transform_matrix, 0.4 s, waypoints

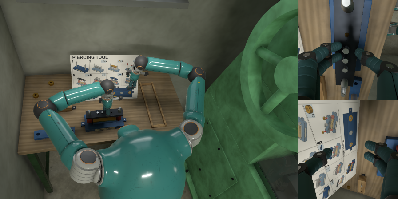R 527 -135 203, 33 6 -94, -93 16 -32, 60, tips 0 -39 145, 12 38 147, -12 38 146. L 397 36 128, 5 -5 -100, -99 16 -6, 24, tips 0 21 145, 12 -20 146, -12 -20 146. Base. Camera -326 287 1216, 52 -37 -77, -38 -91 18
right matrix: -0.133 -0.935 0.329 0.527 -0.985 0.163 0.065 -0.135 -0.114 -0.315 -0.942 0.203; gripper: 0.060; thumb: 0.000 -0.039 0.145; index: 0.012 0.038 0.147; middle: -0.012 0.038 0.146
left matrix: -0.159 -0.986 0.052 0.397 -0.986 0.156 -0.050 0.036 0.041 -0.059 -0.997 0.128; gripper: 0.024; thumb: 0.000 0.021 0.145; index: 0.012 -0.020 0.146; middle: -0.012 -0.020 0.146
base: 0.000 0.000 0.000

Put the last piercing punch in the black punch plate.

right matrix: -0.133 -0.935 0.329 0.526 -0.985 0.163 0.065 -0.136 -0.114 -0.315 -0.942 0.203; gripper: 0.061; thumb: 0.000 -0.040 0.145; index: 0.012 0.039 0.147; middle: -0.012 0.039 0.146
left matrix: -0.159 -0.986 0.052 0.441 -0.986 0.156 -0.049 0.065 0.040 -0.059 -0.997 0.151; thumb: 0.000 0.021 0.146; index: 0.012 -0.020 0.147
